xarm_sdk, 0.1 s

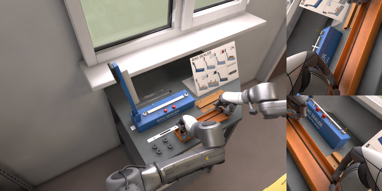R 460 -366 740, 6 3 -100, 93 37 7, 2, tips 18 37 121, 19 63 124, 7 48 71, -11 45 63. L 475 -119 741, 24 31 -92, -88 47 -7, 2, tips 17 -37 123, 19 -64 125, 7 -47 72, -11 -45 64. Base. Camera 152 238 1506, 60 -32 -73, -52 -85 -5
right.set_servo_cartesian([460.4, -366.1, 740.4, 176.1, -0.3, 112.0])
right.set_gripper_position(17)
right.move_thumb(17.5, 37.2, 121.5)
right.move_index(19.0, 63.2, 123.8)
right.move_middle(6.8, 47.7, 70.8)
right.move_ring(-10.8, 45.3, 62.8)
left.set_servo_cartesian([475.0, -118.8, 741.2, -175.8, 22.4, -116.8])
left.set_gripper_position(16)
left.move_thumb(17.4, -37.3, 123.0)
left.move_index(18.6, -64.0, 124.6)
left.move_middle(7.1, -47.0, 71.9)
left.move_ring(-10.7, -44.6, 64.2)
base.move(0.0, 0.0, 0.0)

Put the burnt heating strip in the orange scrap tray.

right.set_servo_cartesian([460.3, -366.1, 740.1, 176.0, -0.3, 112.0])
right.set_gripper_position(62)
right.move_thumb(17.0, 32.6, 121.5)
right.move_index(18.5, 66.7, 123.3)
right.move_middle(6.8, 47.8, 70.7)
right.move_ring(-10.7, 44.5, 63.4)
left.set_servo_cartesian([475.1, -118.8, 741.3, -175.8, 22.4, -116.8])
left.set_gripper_position(55)
left.move_thumb(16.9, -33.3, 122.5)
left.move_index(18.1, -68.0, 124.0)
left.move_middle(7.0, -47.2, 72.5)
left.move_ring(-10.8, -44.1, 65.2)
base.move(-0.1, 0.1, 0.0)
